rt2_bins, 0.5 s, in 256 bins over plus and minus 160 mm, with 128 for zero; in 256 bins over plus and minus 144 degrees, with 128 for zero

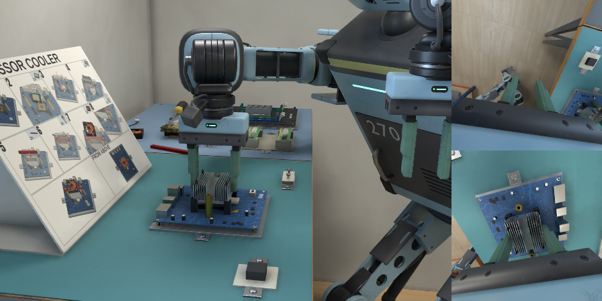R 562 15 56, 0 1 -100, 81 -59 0, 58. L 400 313 148, -1 0 -100, 81 -59 0, 34. Base. Camera 911 748 348, -43 -86 -28, -89 45 1

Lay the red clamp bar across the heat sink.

0 128 128 131 128 128 128 98 128 128 128 128 128 128 176 128 128 128
